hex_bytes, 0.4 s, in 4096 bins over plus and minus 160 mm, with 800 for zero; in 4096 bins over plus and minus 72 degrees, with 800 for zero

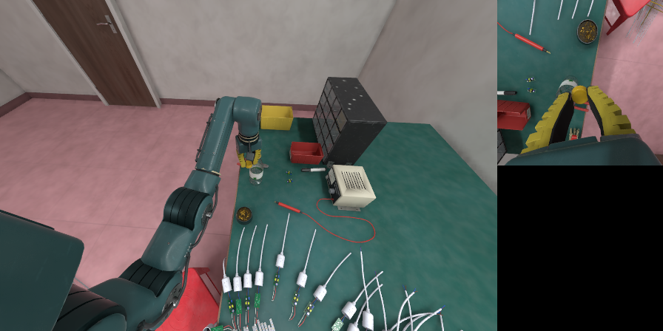R -1 504 407, 0 100 0, -95 0 -31, 23. Base. Head 98 52. Camera 1478, 0 79 62, 100 0 0

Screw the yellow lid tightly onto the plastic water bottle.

74E7017437F88012E7EA0800800800800800
